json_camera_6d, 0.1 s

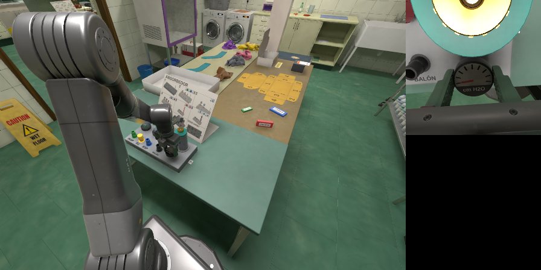R -153 80 775, 0 71 71, 86 36 -37, 51. Base. Head -52 45. Camera 696, 0 -71 -71
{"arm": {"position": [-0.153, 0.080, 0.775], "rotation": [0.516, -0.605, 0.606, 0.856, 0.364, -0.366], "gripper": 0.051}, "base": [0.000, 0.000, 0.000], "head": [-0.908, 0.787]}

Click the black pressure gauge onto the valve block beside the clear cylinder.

{"arm": {"position": [-0.153, 0.083, 0.779], "rotation": [0.516, -0.607, 0.604, 0.856, 0.366, -0.364], "gripper": 0.041}, "base": [0.000, 0.000, 0.000], "head": [-0.908, 0.786]}
